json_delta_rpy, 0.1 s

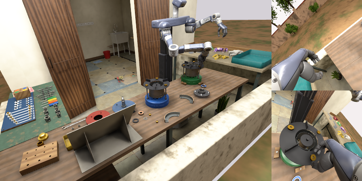R 449 -68 218, -1 0 -100, -75 66 0, 33, tips 15 23 124, 24 71 125, 6 71 125, -10 40 66, -21 39 59. L 370 411 422, 0 0 -100, -100 9 0, 38, tips 15 -20 124, 24 -73 126, 6 -73 126, -10 -40 66, -21 -39 60. Base. Camera 1337 -1449 782, -75 47 -47, 57 81 -9

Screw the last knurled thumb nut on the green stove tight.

{"right": {"position": {"x": -0.5, "y": -0.4, "z": -4.2}, "rotation": {"roll": 0.1, "pitch": 0.0, "yaw": 0.1}}, "left": {"position": {"x": -0.4, "y": -0.4, "z": 0.3}, "grip": 0.40}}
